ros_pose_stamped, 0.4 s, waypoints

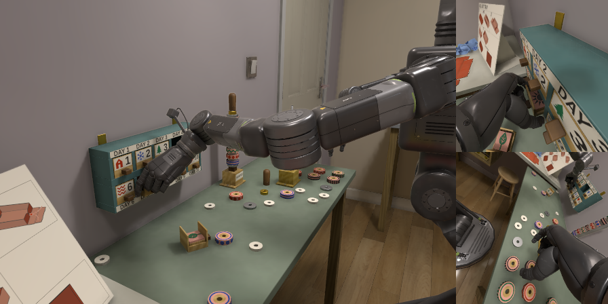R 301 -216 132, 0 0 -100, 26 97 -1, 45, tips 15 6 124, 15 88 125, 6 44 74, -10 40 66, -21 39 59. L 624 445 152, 53 -2 -85, -3 -100 0, 45, tips 15 -6 124, 15 -87 125, 7 -44 69, -10 -40 62, -22 -39 56. Base. Camera 13 1037 499, 50 -81 -29, -85 -52 -1
right_pose: {position: {x: 0.3014, y: -0.2163, z: 0.1319}, orientation: {x: -0.131, y: -0.991, z: 0.003, w: 0.001}}
right_gripper: {position: 0.0446}
right_thumb: {thumb_x: 0.0152, thumb_y: 0.0059, thumb_z: 0.1244}
right_index: {index_x: 0.0153, index_y: 0.0876, index_z: 0.1254}
right_middle: {middle_x: 0.0065, middle_y: 0.0436, middle_z: 0.0738}
right_ring: {ring_x: -0.0098, ring_y: 0.0402, ring_z: 0.0659}
right_little: {little_x: -0.0212, little_y: 0.0394, little_z: 0.0593}
left_pose: {position: {x: 0.6239, y: 0.4452, z: 0.1522}, orientation: {x: 0.961, y: -0.015, z: 0.277, w: 0.005}}
left_gripper: {position: 0.0453}
left_thumb: {thumb_x: 0.0155, thumb_y: -0.0056, thumb_z: 0.1243}
left_index: {index_x: 0.0150, index_y: -0.0875, index_z: 0.1253}
left_middle: {middle_x: 0.0065, middle_y: -0.0443, middle_z: 0.0695}
left_ring: {ring_x: -0.0098, ring_y: -0.0401, ring_z: 0.0621}
left_little: {little_x: -0.0218, little_y: -0.0388, little_z: 0.0562}
base: {forward: 0.0000, left: 0.0000, turn_left: 0.000}

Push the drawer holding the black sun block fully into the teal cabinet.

right_pose: {position: {x: 0.3012, y: -0.2167, z: 0.1319}, orientation: {x: -0.130, y: -0.991, z: 0.003, w: -0.001}}
right_gripper: {position: 0.0455}
right_thumb: {thumb_x: 0.0152, thumb_y: 0.0060, thumb_z: 0.1244}
right_index: {index_x: 0.0154, index_y: 0.0878, index_z: 0.1254}
right_middle: {middle_x: 0.0065, middle_y: 0.0436, middle_z: 0.0739}
right_ring: {ring_x: -0.0099, ring_y: 0.0393, ring_z: 0.0651}
right_little: {little_x: -0.0209, little_y: 0.0394, little_z: 0.0593}
left_pose: {position: {x: 0.5777, y: 0.4344, z: 0.1522}, orientation: {x: 0.960, y: -0.015, z: 0.279, w: 0.002}}
left_gripper: {position: 0.0456}
left_thumb: {thumb_x: 0.0155, thumb_y: -0.0057, thumb_z: 0.1243}
left_index: {index_x: 0.0153, index_y: -0.0875, index_z: 0.1253}
left_middle: {middle_x: 0.0065, middle_y: -0.0440, middle_z: 0.0746}
left_ring: {ring_x: -0.0098, ring_y: -0.0402, ring_z: 0.0652}
left_little: {little_x: -0.0213, little_y: -0.0389, little_z: 0.0593}
base: {forward: 0.0000, left: -0.0004, turn_left: 0.000}
